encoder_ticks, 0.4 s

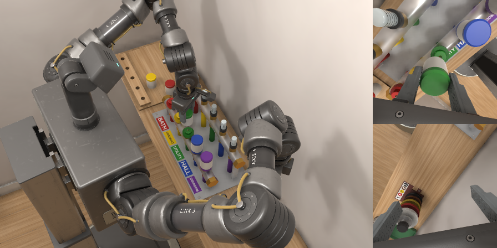R joints 154 43 -131 122 -75 41 -153, 405 -337 387, 0 0 -100, 76 65 0, 110. L joints 113 12 -106 126 -68 12 -40, 396 84 201, 0 0 -100, -89 -46 -1, 40. Torso joints 736. Base. Camera -54 -722 1422, 28 51 -81, 87 -50 -1
3806,2532,561,3431,1191,2520,312,110,3339,2183,845,3478,1272,2189,1596,40,736,0,0,2048

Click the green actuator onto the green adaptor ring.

3807,2534,561,3433,1191,2519,311,110,3307,2151,832,3465,1281,2152,1606,30,736,0,0,2048
